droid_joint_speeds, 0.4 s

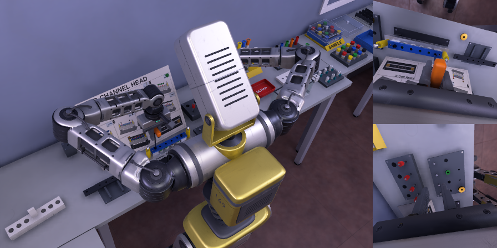R joints 98 64 -108 111 -90 79 -45, 407 -288 172, 0 0 -100, -100 -3 0, 27. L joints 100 29 -103 119 94 -78 89, 345 69 199, 0 0 -100, -2 100 0, 15. Torso joints 467. Base. Camera -383 428 1216, 54 -37 -76, -53 -84 3

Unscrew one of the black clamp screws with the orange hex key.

[0.00, 0.00, 0.00, 0.00, 0.00, 0.00, 0.00, 0.75, -0.07, 0.03, 0.06, 0.00, -0.03, -0.05, -2.24, 1.00, 0.002, 0.000, 0.000, 0.000]
